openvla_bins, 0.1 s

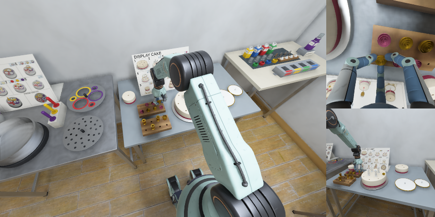R -28 -53 886, 0 57 82, -100 -8 6, 23, tips 0 -18 147, 17 10 147, -17 10 148. Base. Camera 746, 0 -57 -82

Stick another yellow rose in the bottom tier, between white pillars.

128 123 121 128 128 128 10 128 129 127 126 127 127 130 127 127 128 128 128
